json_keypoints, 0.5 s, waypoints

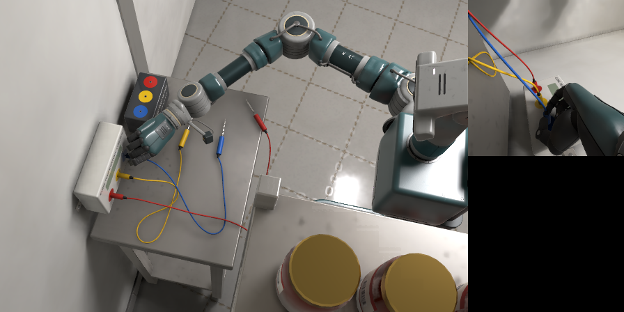R 721 99 97, 72 42 -56, -3 82 58, 2, tips 20 34 106, 18 58 108, 7 45 63, -11 43 56, -22 41 51. Base. Camera 392 529 1211, 6 -41 -91, -98 -22 3
{"arm": {"points": [635.4, 48.8, 163.6, 721.5, 90.2, 90.2, 720.8, 108.5, 103.1], "thumb": [20.4, 33.9, 105.9], "index": [18.3, 58.0, 108.3], "middle": [6.6, 44.6, 62.8], "ring": [-10.5, 43.4, 55.6], "little": [-22.1, 41.4, 50.9]}, "base": [0.0, 0.0, 0.000]}

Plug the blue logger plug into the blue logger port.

{"arm": {"points": [631.9, 48.9, 161.9, 718.1, 87.5, 86.5, 717.3, 111.0, 103.1], "thumb": [20.4, 30.6, 105.9], "index": [17.2, 62.8, 107.8], "middle": [6.6, 44.6, 64.8], "ring": [-10.5, 42.4, 56.6], "little": [-21.5, 41.0, 51.2]}, "base": [0.1, 0.0, 0.000]}
